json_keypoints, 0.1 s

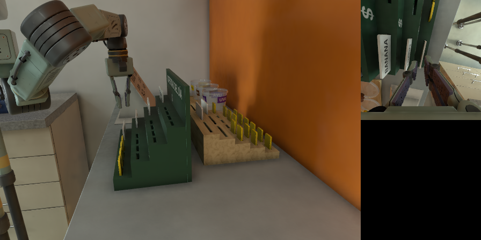R 506 -8 153, 0 1 -100, -99 14 0, 16. Base. Camera 268 -890 359, 44 85 -30, 88 -47 -4
{"arm": {"points": [505.9, -9.5, 272.8, 524.3, -11.0, 152.9, 488.6, -6.0, 152.7]}, "base": [0.0, 0.0, 0.000]}

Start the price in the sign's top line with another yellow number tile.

{"arm": {"points": [521.3, -13.5, 317.8, 539.7, -11.1, 197.9, 504.0, -15.8, 197.7]}, "base": [-0.1, -0.2, 0.000]}
